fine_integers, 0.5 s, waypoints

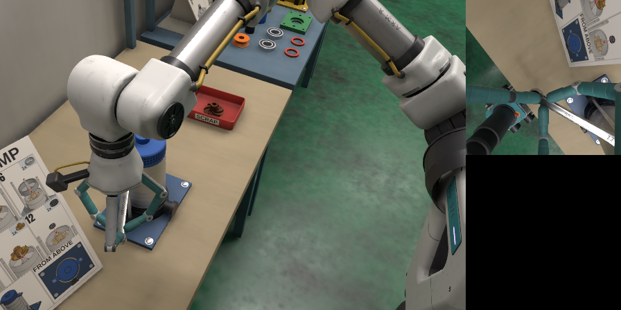R 550 85 940, -5 12 -99, 34 -93 -13, 10, tips 0 -11 167, 10 6 166, -10 6 166. Base. Camera 328 430 1573, 12 -69 -71, -95 -29 12
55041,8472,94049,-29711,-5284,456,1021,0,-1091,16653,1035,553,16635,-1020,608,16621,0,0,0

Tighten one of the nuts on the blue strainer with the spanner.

56386,8888,94064,-29963,-3777,373,0,0,-1084,16727,-164,454,15939,183,310,15826,1,1,-2
